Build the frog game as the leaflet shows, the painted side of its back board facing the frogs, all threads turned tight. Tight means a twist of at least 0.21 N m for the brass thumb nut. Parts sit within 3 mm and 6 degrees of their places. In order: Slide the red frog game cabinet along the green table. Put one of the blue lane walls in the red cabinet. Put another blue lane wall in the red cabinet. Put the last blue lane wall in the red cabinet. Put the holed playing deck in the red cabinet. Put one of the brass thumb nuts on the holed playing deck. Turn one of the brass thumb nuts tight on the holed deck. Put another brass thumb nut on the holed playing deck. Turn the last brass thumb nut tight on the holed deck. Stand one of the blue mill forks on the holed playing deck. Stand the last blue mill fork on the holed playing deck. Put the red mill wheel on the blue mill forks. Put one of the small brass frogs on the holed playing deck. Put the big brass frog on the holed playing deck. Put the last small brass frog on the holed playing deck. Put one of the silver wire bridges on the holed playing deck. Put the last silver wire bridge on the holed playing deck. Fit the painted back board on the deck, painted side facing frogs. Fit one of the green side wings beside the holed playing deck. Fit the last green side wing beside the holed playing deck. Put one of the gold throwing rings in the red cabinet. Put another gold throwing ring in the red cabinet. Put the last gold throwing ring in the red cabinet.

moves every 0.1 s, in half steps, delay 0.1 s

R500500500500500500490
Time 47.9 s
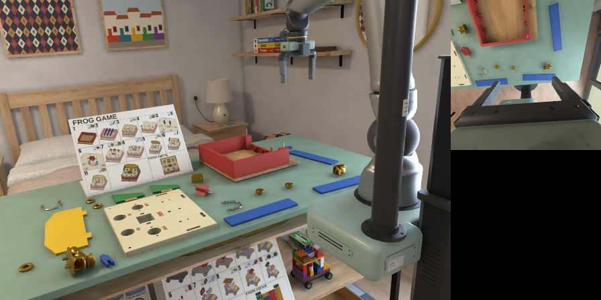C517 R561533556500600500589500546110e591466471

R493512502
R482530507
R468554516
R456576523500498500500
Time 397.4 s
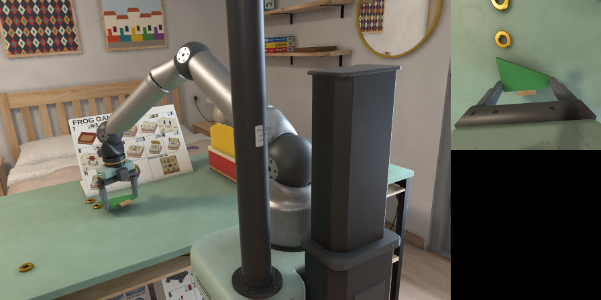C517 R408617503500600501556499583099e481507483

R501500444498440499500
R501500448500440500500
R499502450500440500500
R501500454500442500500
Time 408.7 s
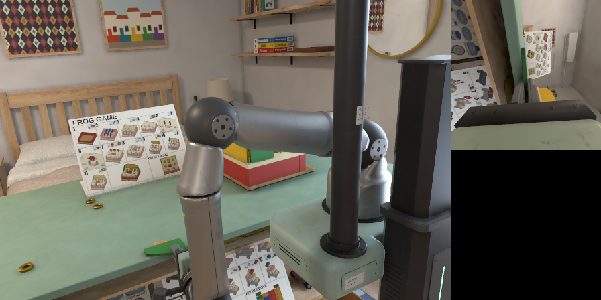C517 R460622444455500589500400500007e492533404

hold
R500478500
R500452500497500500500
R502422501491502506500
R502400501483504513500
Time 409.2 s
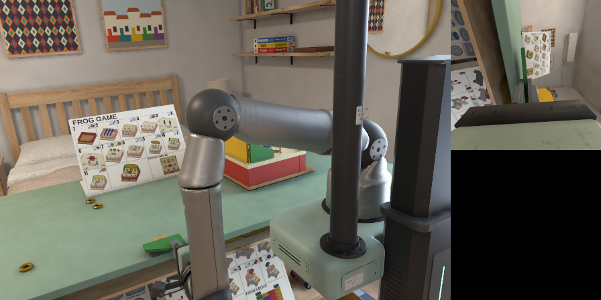C517 R460615444455501589501400502007e495522406

R500386500477504518500
R500380500473506520500
R502376501471506523500
R500376500471506523500
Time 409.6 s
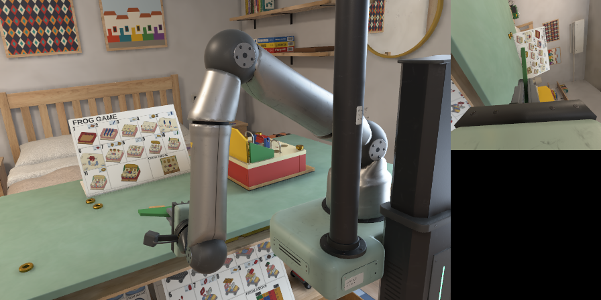C517 R460589444457512590515403520007e510494416

R501376498471506523500
R502378501471506523500
R503386517467510525500
R504398538462512529500
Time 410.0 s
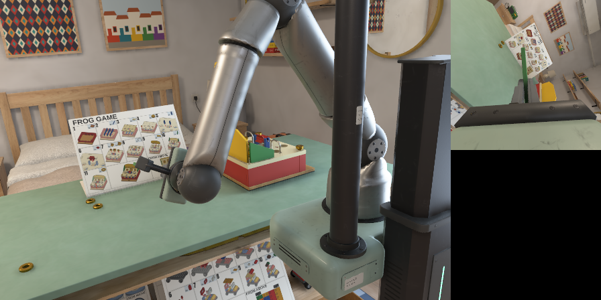C517 R460562445458525587533415541007e533474429

R511432570458516531500
R516466596456520530500
R517490612456524530500
R520502619455526531500
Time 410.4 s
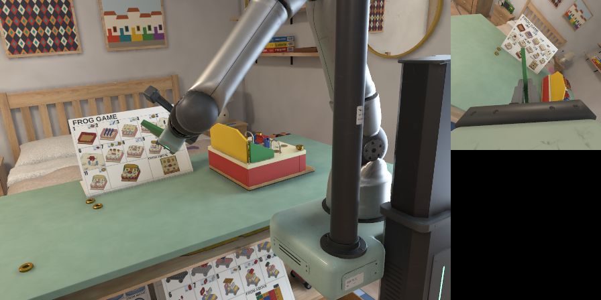C517 R463549462462544581557442558007e553466439

R520506621456528530500
R520506621456530527500
R520504621457532525500
R522504623458534527500
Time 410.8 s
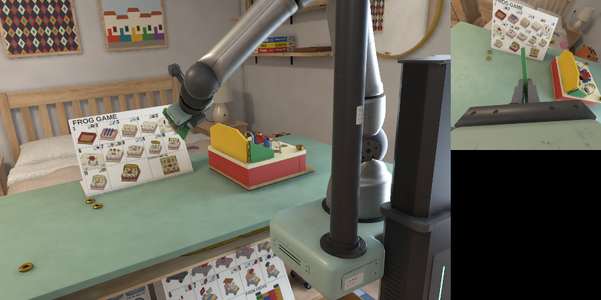C517 R468550489467562571580478556007e563464445

R520504621460536525500
R520504619460538520500
R520504621461540519500
R522504623463542517500
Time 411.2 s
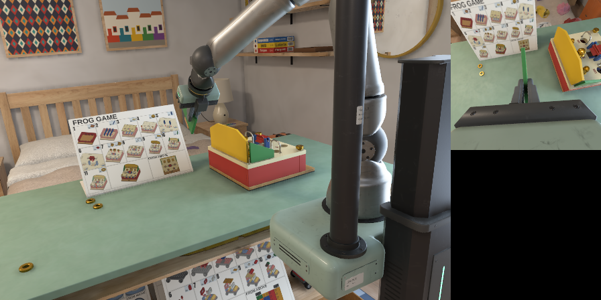C517 R473551516474577558594508532007e560465450

R521504620464546516500
R521504620463548513500
R521504620465548511500
R521504620467548511500
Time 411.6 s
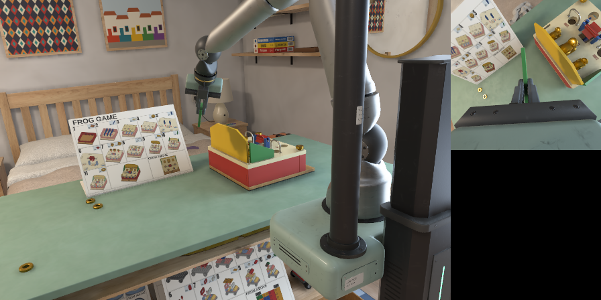C517 R478552543482589542597523493007e549469463

R520502619470548508500
R520502619469550505500
R521504617472552502500
R519502613473550500500
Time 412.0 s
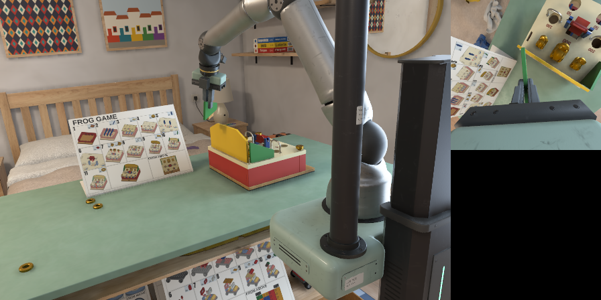C517 R483553570491597524585520451007e536482485

R514500592478540499500
R511502570486530499500
R510500557488526499500
R509504556488526499500
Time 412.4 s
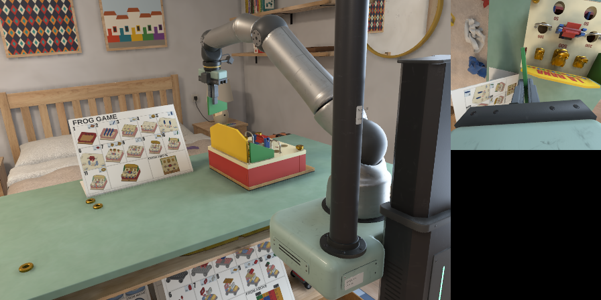C517 R486553588496599511567510426007e531500505

R507536545487526498500
R505572524488526496500
R502584511491520496500
R499574504
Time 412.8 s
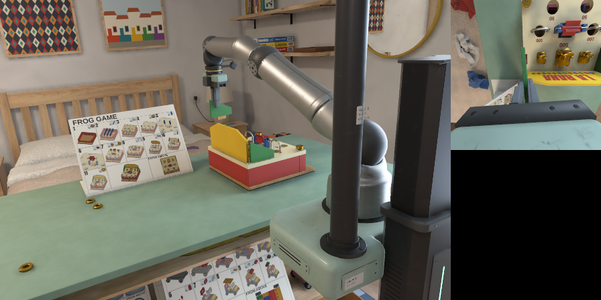C517 R488564596500600501551501414007e529517516

R500566500500502500500
R498560499
R500548500
R500534500
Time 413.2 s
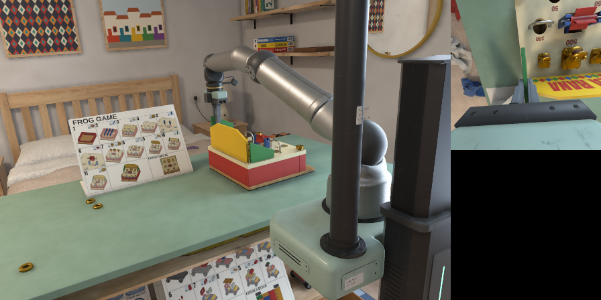C517 R488578597500600500549500413007e528517516

R500516500
R500508500
hold
hold
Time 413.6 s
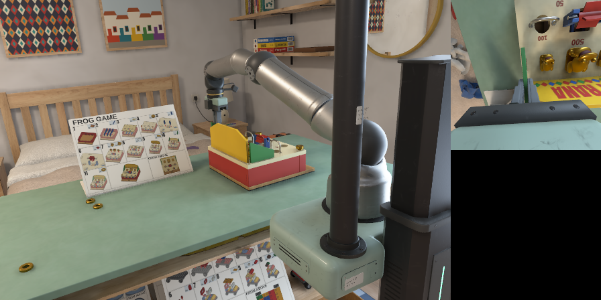C517 R488582597500600500549500413007e527517515

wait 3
R500502500
R498506499
R497510500
R497510500
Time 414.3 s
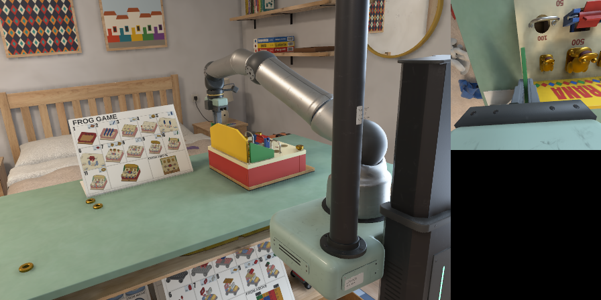C517 R488583597500600500549500413007e527518515

R498510499
R500510500
R500510500
R500512500
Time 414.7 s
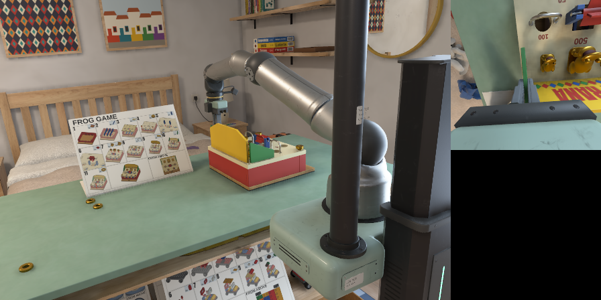C517 R487585597500600500549500413007e527518516

R500512500
R500512500
R500510500
R500508500
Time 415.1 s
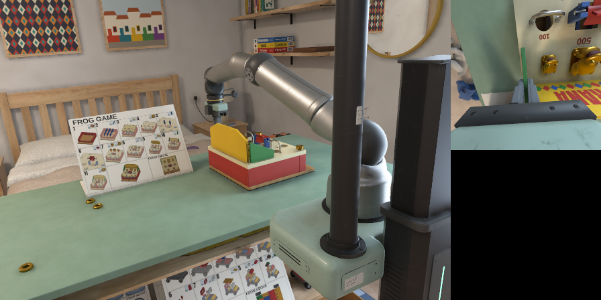C517 R487588597500600500549500413007e527519516

hold
hold
R500500500
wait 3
R500500500500500500523
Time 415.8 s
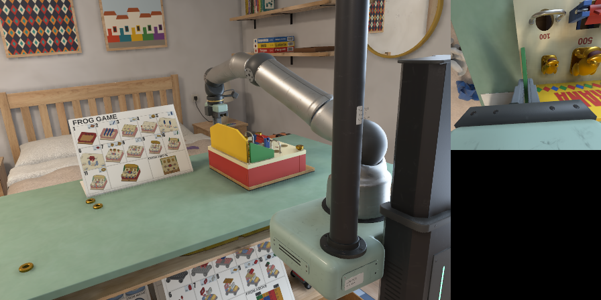C517 R487588597500600500549500413007e527519516

hold
hold
hold
R500494500
R500476500
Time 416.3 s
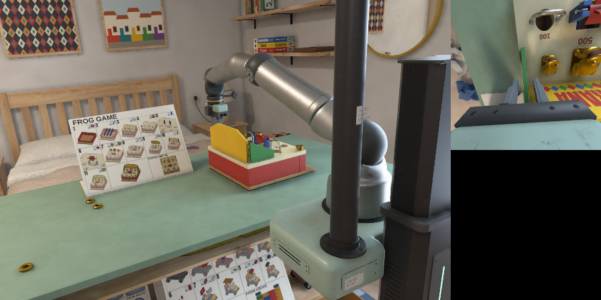C517 R487588597500600500549500413030e527518516

R498454499
R498426499499502502500
R492412494498504503522
R469420475498508506500
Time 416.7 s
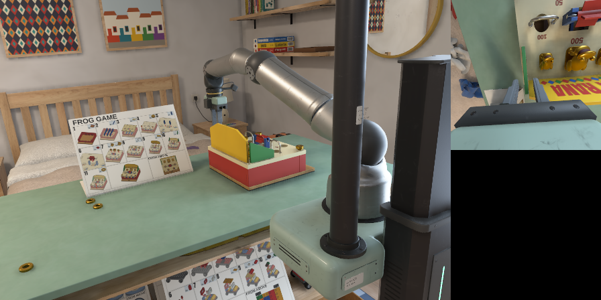C517 R487575596499600500549500413030e528517515

R443442453499510509500
R420470434499510512500
R409492424499512512500
R403500419497512510500
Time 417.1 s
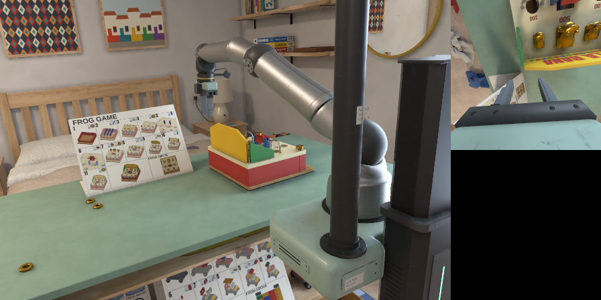C517 R473565585492600499542503409052e524508506

R403500419497510510500
R403498419497510510500
R404498418497512510500
R403500419499512512500
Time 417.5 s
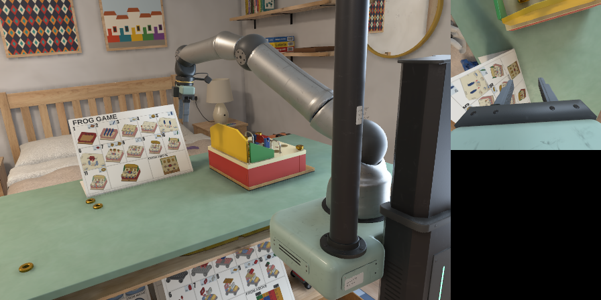C517 R451565567484599499533504406052e517504496

R405500420499510512500
R405500420497510510500
R405500420497512510500
R403500419497512510500
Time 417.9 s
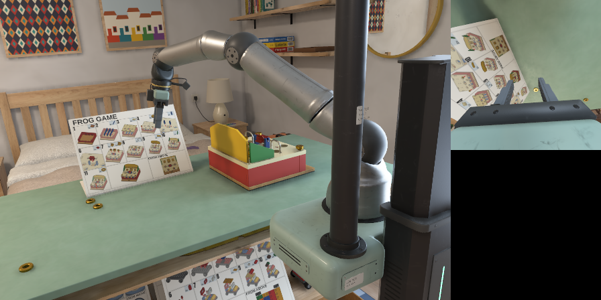C517 R429564549476597499525505403052e510505488

R403498419499510512500
R403498422499510512500
R403500422499512512500
R405508420497512510500
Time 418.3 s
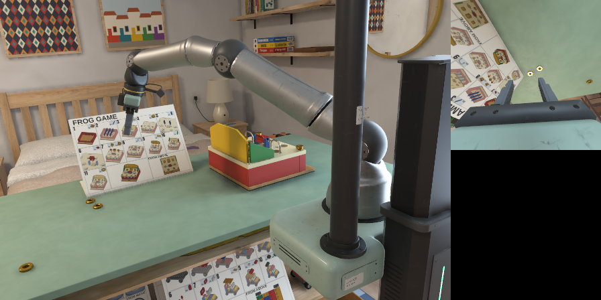C517 R408564531468595500516506401052e501511480

R411524425496512512500
R430560444497512515500
R451592462497510515500
R476612482496510512500
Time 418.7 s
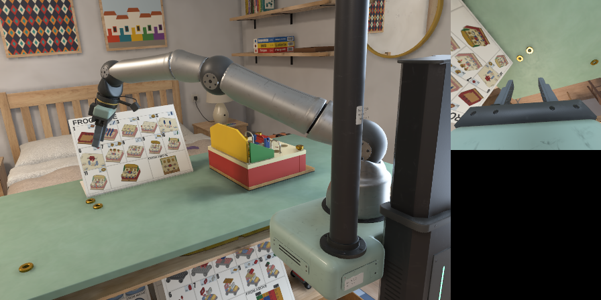C517 R390574517460591501506504400052e494518475

R494618498496510509500
R502612501497508508500
R500602500497506508500
R500584503497506508500
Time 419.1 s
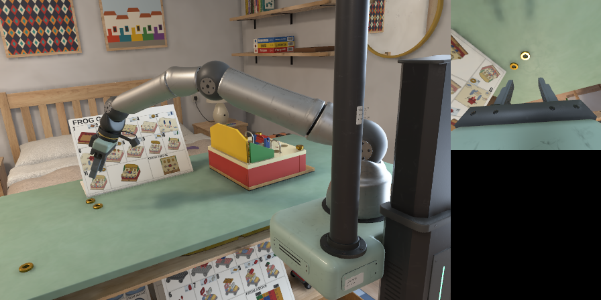C517 R388599515454589502499501400052e492522475

R500566503498504506500
R500544500500502503500
R501524498499502502500
R501512498
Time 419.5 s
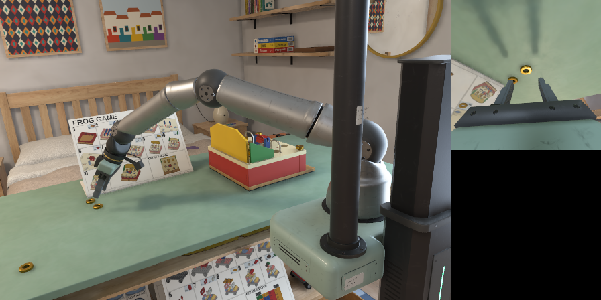C517 R388611516451587502496500400052e491526476

R499506502
hold
hold
hold
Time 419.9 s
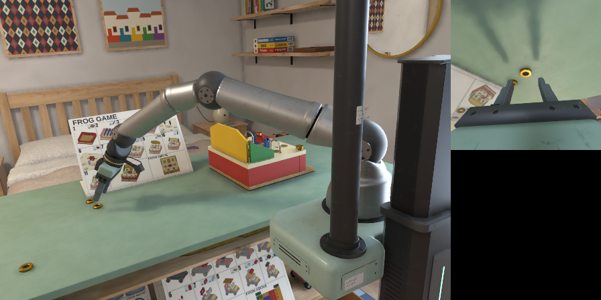C517 R388613516450587502496500400052e491527477

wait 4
R503500500
hold
hold
hold
R494514501
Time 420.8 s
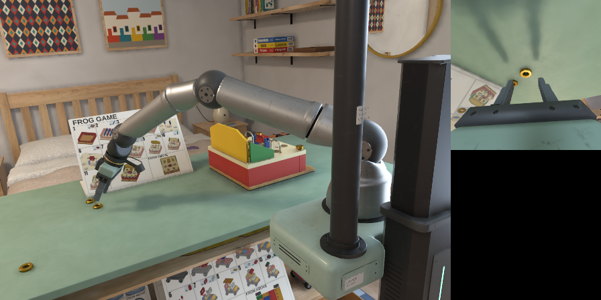C517 R388613516450587502496500400052e491526477

R487528501
R484534501
R484530501
R487524501502500501500
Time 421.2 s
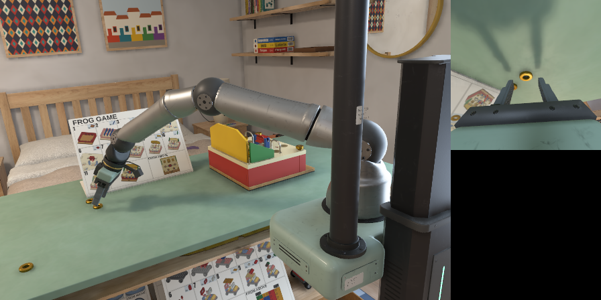C517 R386618516451587502496500400052e489534477

R490518500
R494508498
R497502500
hold
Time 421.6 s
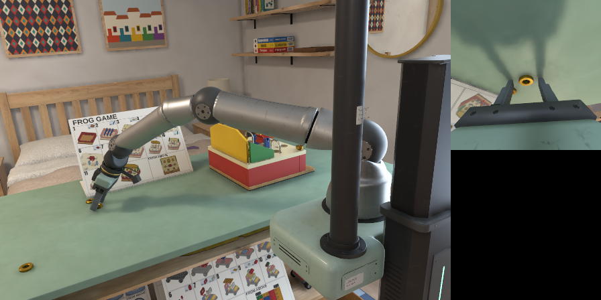C517 R384621516450587502496500400052e488537477

hold
R500502500500500500467
hold
hold
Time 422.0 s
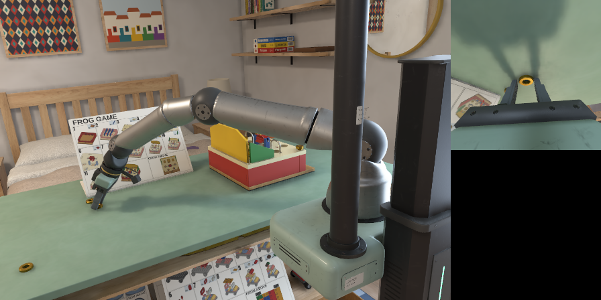C517 R384622516450587502496500400031e488537477

hold
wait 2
R502478501
R506454502
R520428510
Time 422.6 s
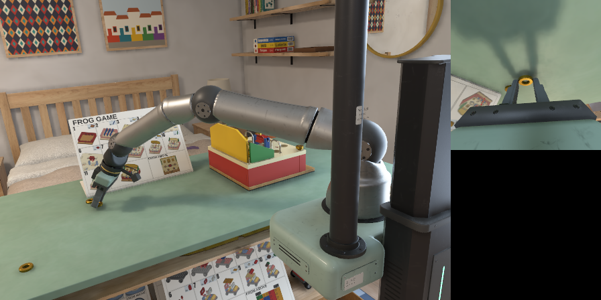C517 R384617516450587502496500400031e489533477

R537412517500498500500
R549398524498496499500
R556396526498494499500
R557396527
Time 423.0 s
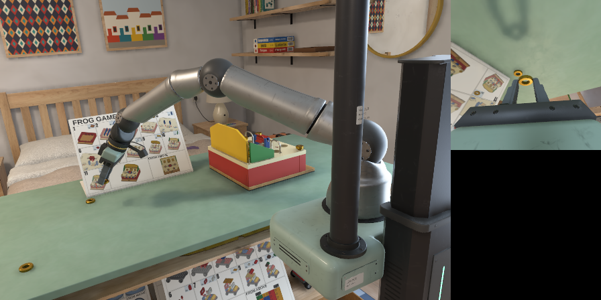C517 R394596521450586501498500400031e498514478

R557394527500496500500
R560396529501494498500
R567402534500494497500
R580420539498496499500
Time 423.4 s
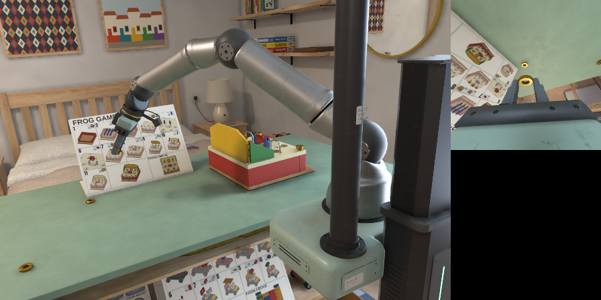C517 R408573527450587499502500400031e510498479

R596442545498496499500
R605468550500494500500
R608488552500494500500
R611498554498494499500
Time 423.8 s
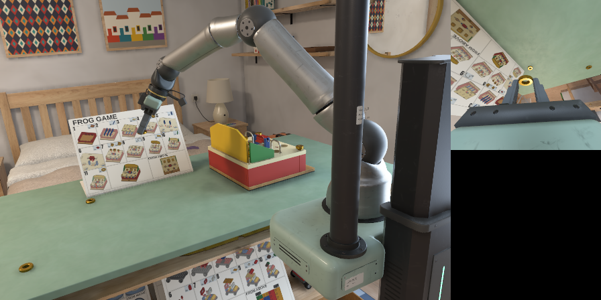C517 R431564538450586497506500400031e525487482

R611500554
R610500553500496500500
R613500553500494500500
R613500553
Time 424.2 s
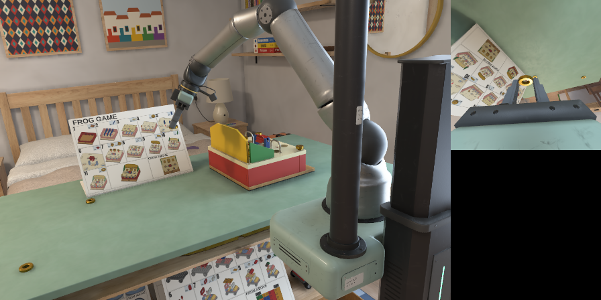C517 R456564549450586495510500400031e538481486

R610500553500496497500
R610500553501494498500
R611502554500494500500
R611500554500496500500
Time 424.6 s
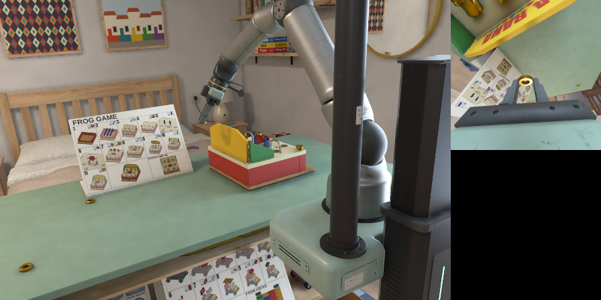C517 R481564561450587494513500401031e548480490

R611500554500496500500
R613500553498494499500
R611500554498494499500
R610502553500496500500
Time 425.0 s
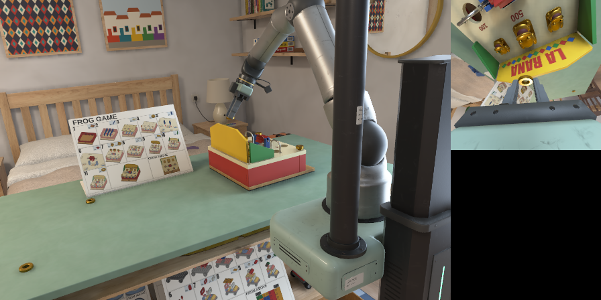C517 R506564573451587491517500402031e556481496

R611508551500496500500
R608520552500496500500
R604536551500496500500
R597554546500496500500
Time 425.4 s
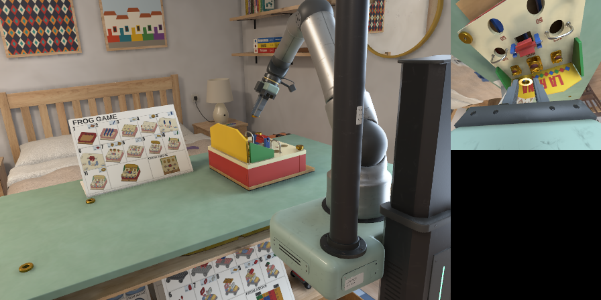C517 R530569584451587490521500402031e564487505

R593568543500496500500
R587576541500496500500
R579578538500496500500
R560578529
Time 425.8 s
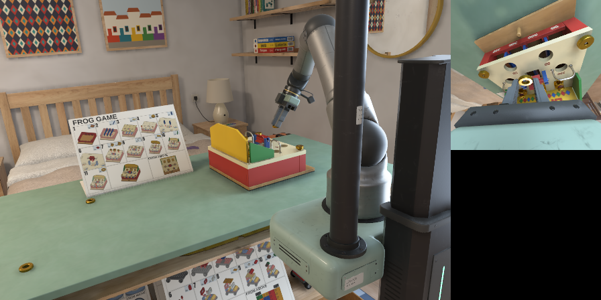C517 R550585593451586488524499403031e572498517

R539574518501498498500
R519568509
R505560504
R500544500
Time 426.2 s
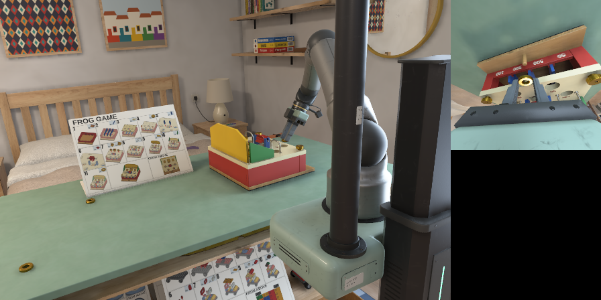C517 R555600595452587487525500403031e574507524

R500526500
R500514500
R500506500
hold
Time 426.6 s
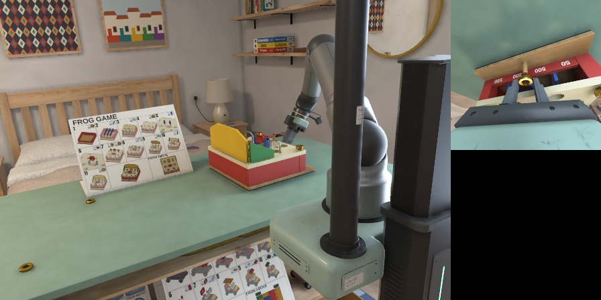C517 R555604595452587488525500403031e574509525

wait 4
R500504500
R500508500
R502510501
R502512501501500498500
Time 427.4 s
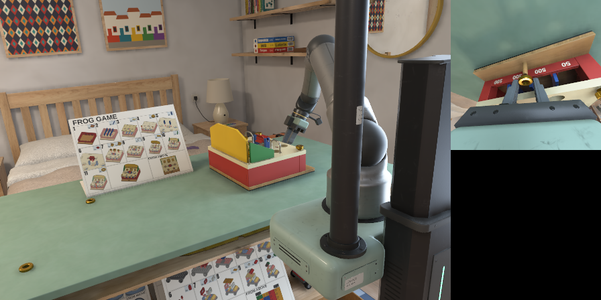C517 R555606595452587488525500403031e575509525

R500512500
R501510498
R501510498
R500512500
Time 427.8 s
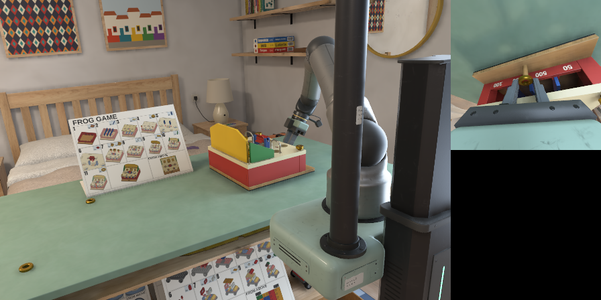C517 R556608596453587488525500403031e574510526

R499512502
R500510500
R500510500
R500510500
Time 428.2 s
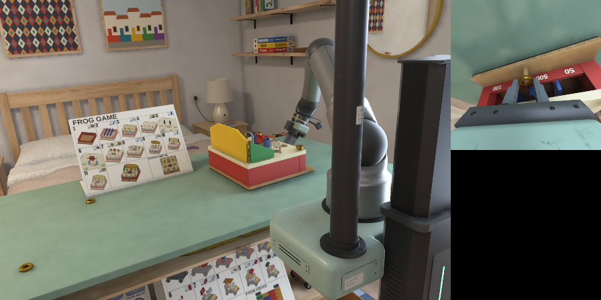C517 R555611596453587488525500403031e575511527

R500512500
R500512500
R500512500
R500510500
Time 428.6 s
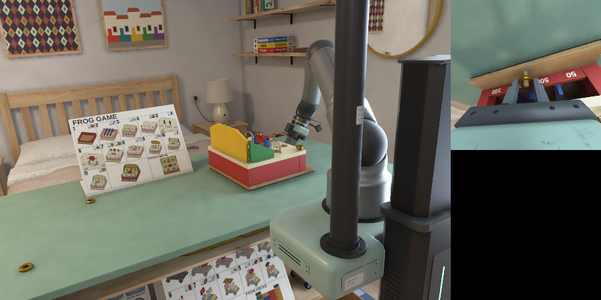C517 R555613596453587488525500403031e575513527

R500510500
R500510500
R500510500
R500510500
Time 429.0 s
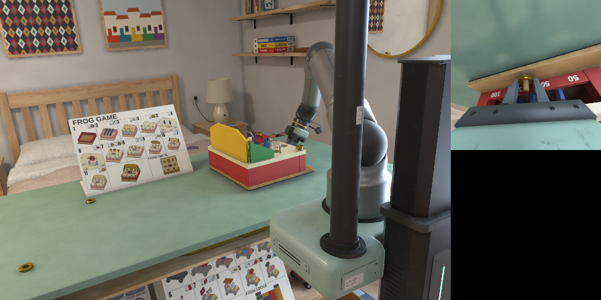C517 R555616596453587488525500403031e575514528

R500512500
hold
hold
R500504500500500500515
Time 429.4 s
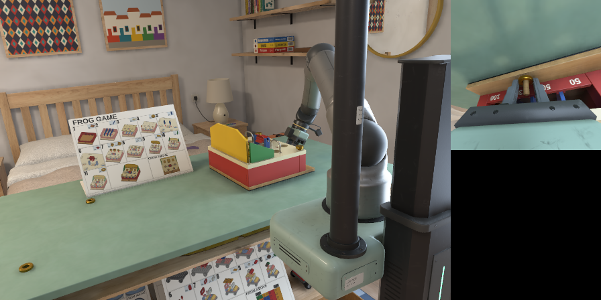C517 R555617596452587488525500403031e575515528

hold
hold
hold
R501500498
R509486501
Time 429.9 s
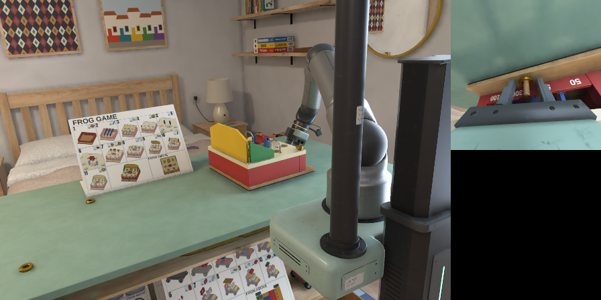C517 R555617596452587488525500403046e575515528

R519464504
R527436507502498501500
R530414510504494501506
R522394507509488501500
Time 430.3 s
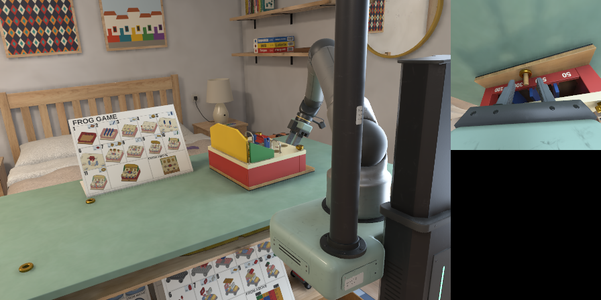C517 R561604597452587488527502404052e577509525

R508380503512482504500
R500372500515480506500
R497372500515478506500
R479382492518474506500
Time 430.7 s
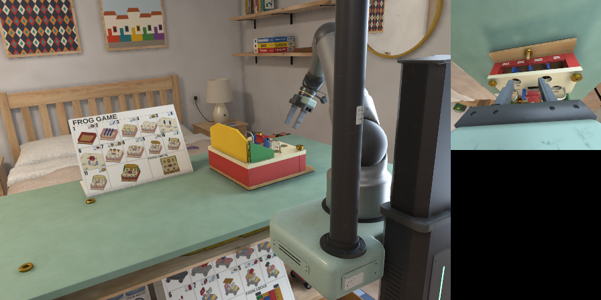C517 R562576597451587491540514410052e579498517

R451398482521470505500
R418430467522470507500
R395466458524470508500
R384490452524470505500
